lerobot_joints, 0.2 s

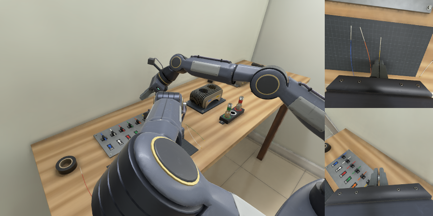R joints -17 73 -9 24 16 50 -40, 784 47 100, 50 50 -71, 70 -71 0, 4. L joints 20 48 49 91 124 -74 47, 506 146 15, 0 0 -100, 2 -100 0, 1. Torso joints 442. Camera 209 420 499, 63 -54 -56, -64 -77 1
{"right_j1.pos": -17.3, "right_j2.pos": 72.9, "right_j3.pos": -9.0, "right_j4.pos": 24.2, "right_j5.pos": 16.1, "right_j6.pos": 50.5, "right_j7.pos": -40.0, "right_grip.pos": 4, "left_j1.pos": 20.2, "left_j2.pos": 47.8, "left_j3.pos": 48.5, "left_j4.pos": 90.6, "left_j5.pos": 124.1, "left_j6.pos": -73.8, "left_j7.pos": 46.8, "left_grip.pos": 1, "t1.pos": 441.8}

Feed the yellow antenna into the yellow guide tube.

{"right_j1.pos": -17.3, "right_j2.pos": 72.9, "right_j3.pos": -9.0, "right_j4.pos": 24.2, "right_j5.pos": 16.1, "right_j6.pos": 50.5, "right_j7.pos": -40.0, "right_grip.pos": 7, "left_j1.pos": 20.1, "left_j2.pos": 47.9, "left_j3.pos": 48.5, "left_j4.pos": 90.6, "left_j5.pos": 124.1, "left_j6.pos": -73.8, "left_j7.pos": 46.8, "left_grip.pos": 3, "t1.pos": 441.7}
